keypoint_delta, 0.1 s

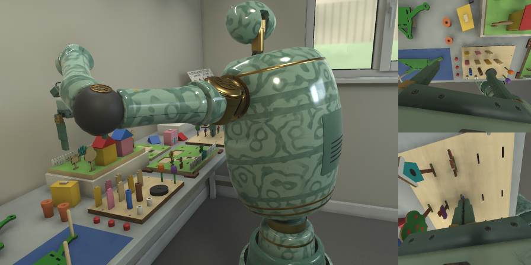R 55 400 1505, 0 100 0, 92 0 -39, 2. L -322 213 791, 0 100 0, 62 0 79, 110. Base. Camera 420, -1 25 97, 100 5 0

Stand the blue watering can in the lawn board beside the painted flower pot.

R500497499505499499496499503
